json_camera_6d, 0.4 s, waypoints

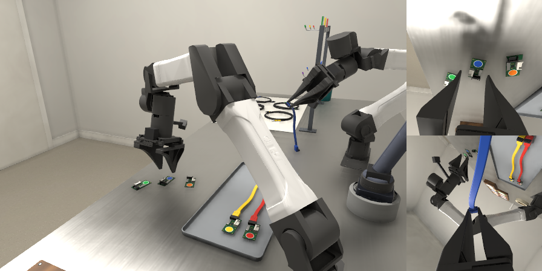R 249 -92 796, -85 47 -25, 53 80 -29, 13. L -100 87 783, -12 98 14, 87 17 -46, 42. Camera 1193, -2 -94 -35
{"right": {"position": [0.249, -0.092, 0.796], "rotation": [-0.063, 0.375, 0.925, 0.531, 0.797, -0.287], "gripper": 0.013}, "left": {"position": [-0.100, 0.087, 0.783], "rotation": [0.473, -0.064, 0.879, 0.873, 0.167, -0.458], "gripper": 0.042}}

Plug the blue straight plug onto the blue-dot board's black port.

{"right": {"position": [0.249, -0.092, 0.796], "rotation": [-0.063, 0.375, 0.925, 0.531, 0.797, -0.287], "gripper": 0.003}, "left": {"position": [-0.097, 0.115, 0.779], "rotation": [0.479, -0.058, 0.876, 0.871, 0.155, -0.466], "gripper": 0.041}}
